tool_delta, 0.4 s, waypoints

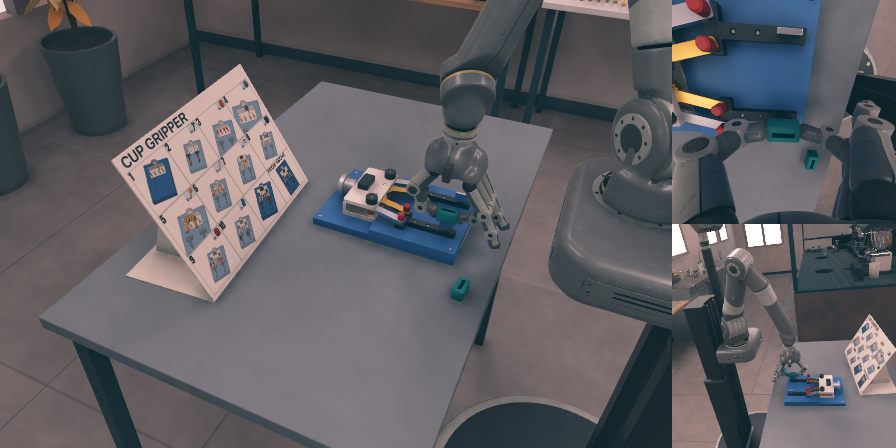R 220 678 894, 1 100 0, 90 -1 -43, 35, tips 0 -31 158, 30 102 174, 0 27 160, -30 99 175. Base. Camera 750, 0 61 79, 100 0 0

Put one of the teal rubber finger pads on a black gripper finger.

R500500513501500500486t500506498i500507495m500490496r500500500 B500500500
